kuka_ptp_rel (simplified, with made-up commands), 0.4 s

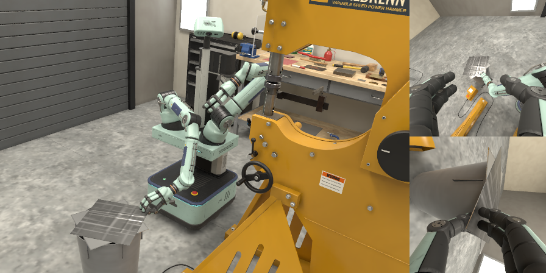R joints -63 103 -32 66 -83 52 128, 688 174 427, 85 -31 -42, 40 -14 91, 3, tips 0 -15 177, 15 10 176, -15 10 176. L joints -19 -37 -20 119 -19 65 9, 390 327 994, 64 -42 -65, -71 -65 -28, 96, tips 0 60 176, 15 -58 178, -15 -58 178. Torso joints 203. Camera 1869 1319 1635, -76 -51 -42, -58 81 8

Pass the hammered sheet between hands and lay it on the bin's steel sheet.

R: PTP_REL {A1 0.16, A2 0.34, A3 0.00, A4 -0.45, A5 0.04, A6 0.09, A7 -0.10}
R: GRIP(37.5)
R: SET_thumb({thumb_x 0.0, thumb_y -13.4, thumb_z -0.2})
R: SET_index({index_x 0.0, index_y 17.6, index_z 1.7})
R: SET_middle({middle_x 0.0, middle_y 17.8, middle_z 1.7})
L: GRIP(96.2)
